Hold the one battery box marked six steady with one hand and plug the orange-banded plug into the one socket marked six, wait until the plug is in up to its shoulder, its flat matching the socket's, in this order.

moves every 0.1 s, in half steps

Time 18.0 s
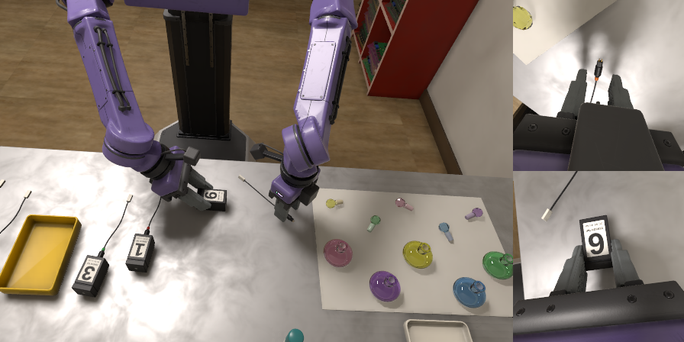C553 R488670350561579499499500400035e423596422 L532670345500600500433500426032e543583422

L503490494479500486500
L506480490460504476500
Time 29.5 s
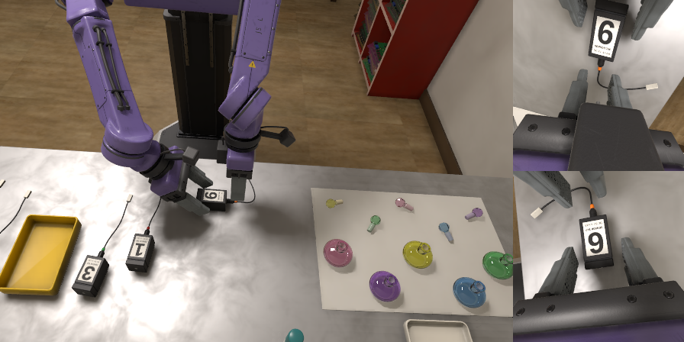C553 R488670350561579499499500400060e423595422 L506661351499598481502519598030e515559428

R471458501 L527424509
R462446501 L522442507
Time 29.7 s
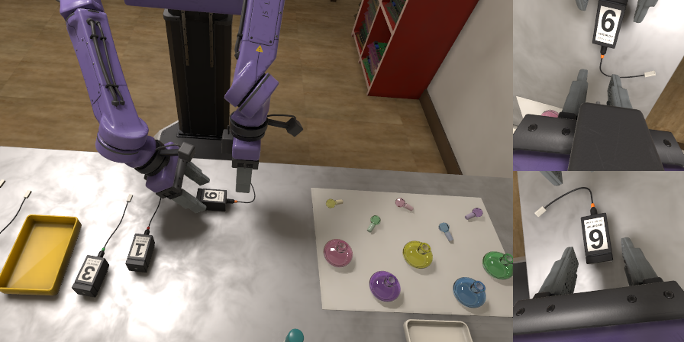C553 R485666350561579499499500400060e422591422 L508655352499598481502519598030e516555431

R458432502 L513468504
R458428502 L507484501
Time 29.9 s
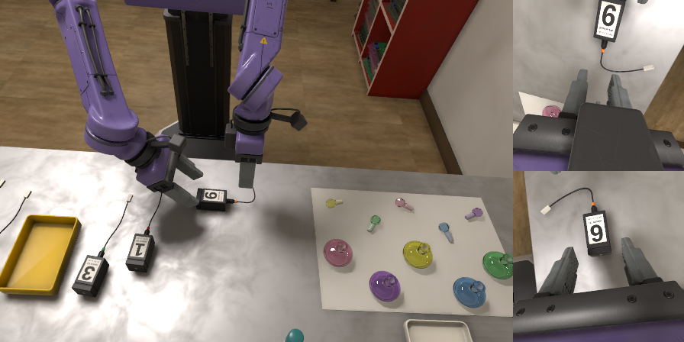C553 R483662350561579499498500400060e419585422 L509653352499598481502519598030e517552432

R464436501
R473450500
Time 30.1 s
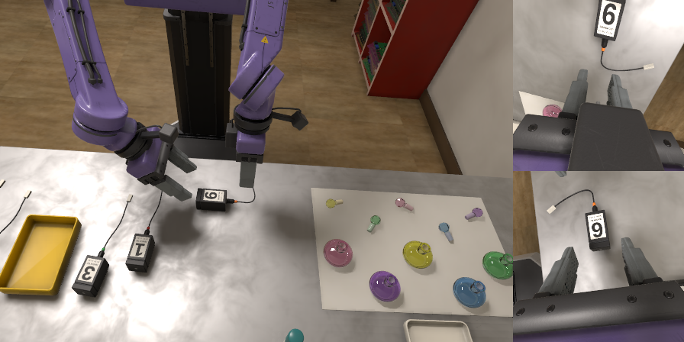C553 R480657350561579499498500400060e417579422 L509652352499598481502519598030e517552432

R485470501
hold
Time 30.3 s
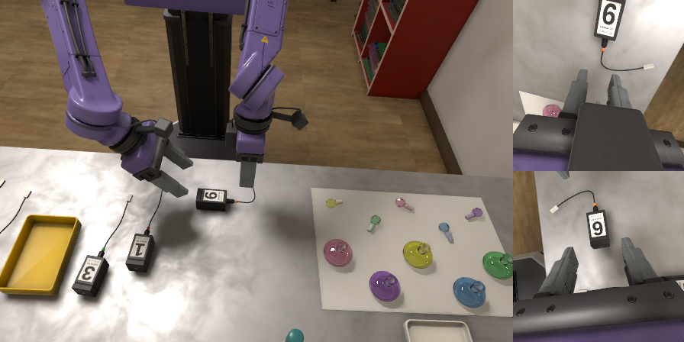C553 R478653350561579499498500400060e416576422 L509652352499598482502518598030e517552432

hold
hold
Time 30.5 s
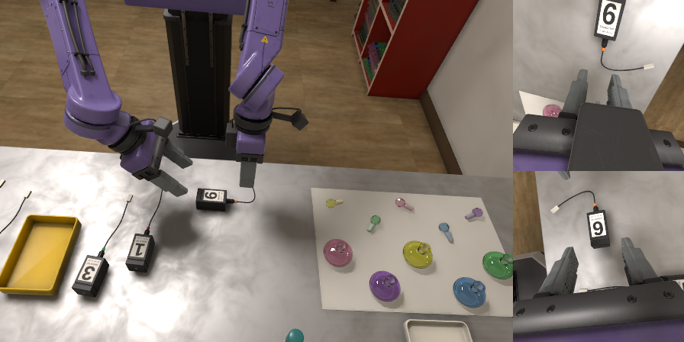C553 R478653350561579499499500400060e415576422 L509652352499598482502518598030e517552432

hold
hold
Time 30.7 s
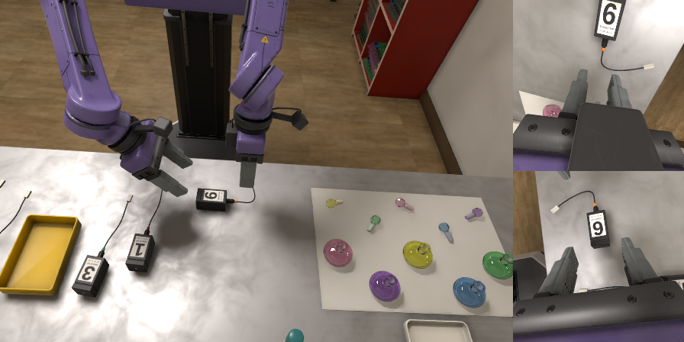C553 R478653350561579499499500400060e415576422 L509652352499598482502518598030e517552432

hold
hold
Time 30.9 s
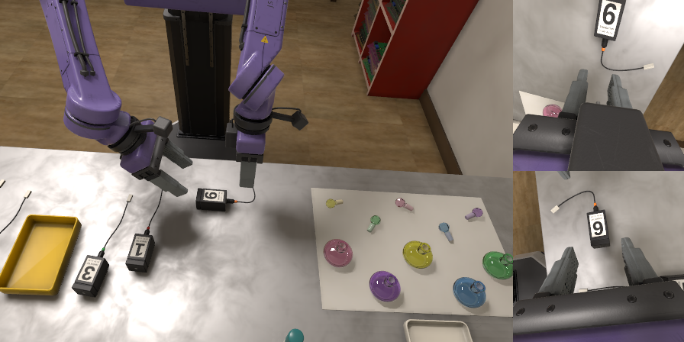C553 R478653350561579499499500400060e415576422 L509652352499598482502518598030e517552432

hold
hold
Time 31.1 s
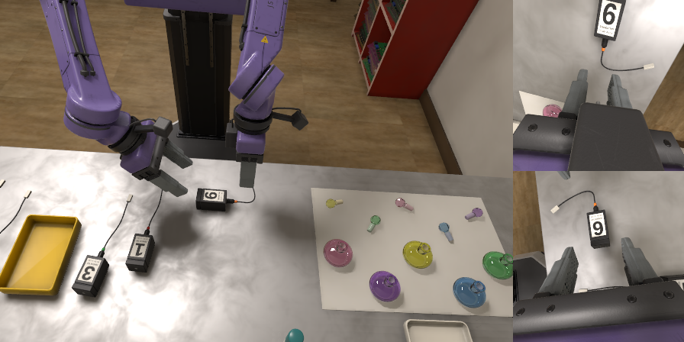C553 R478653350561579499499500400060e415576422 L509652352499598482502518598030e517552432

hold
hold
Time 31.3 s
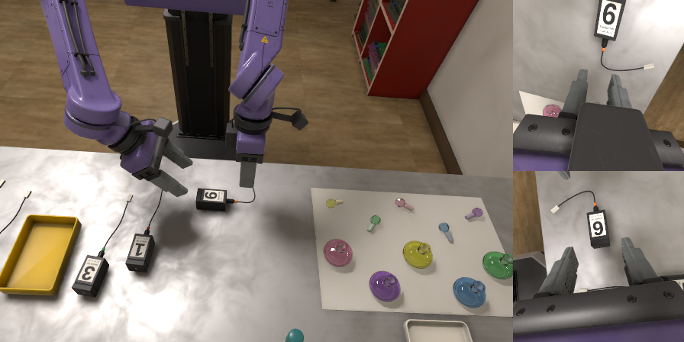C553 R478653350561579499499500400060e415576422 L509652352499598482502518598030e517552432

hold
hold
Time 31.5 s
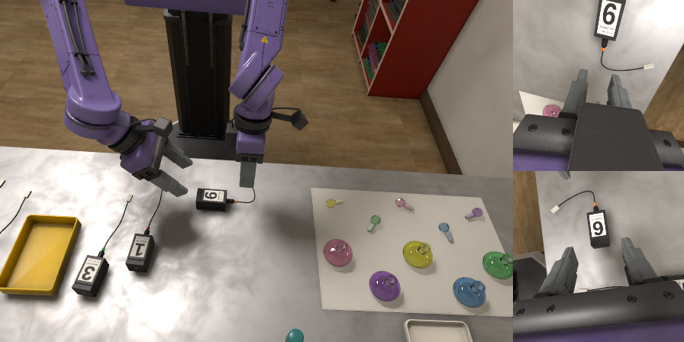C553 R478653350561579499499500400060e415576422 L509652352499598482502518598030e517552432

hold
hold
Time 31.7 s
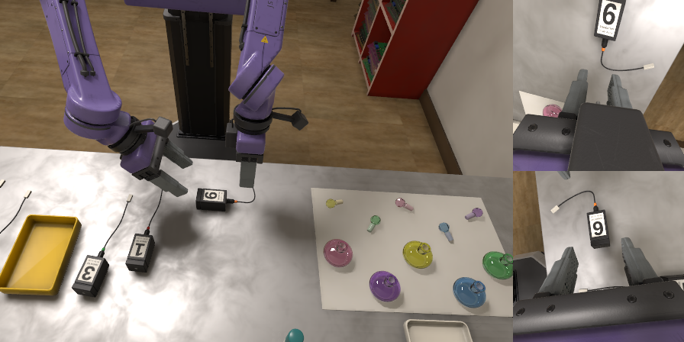C553 R478653350561579499499500400060e415576422 L509652352499598482502518598030e517552432

done
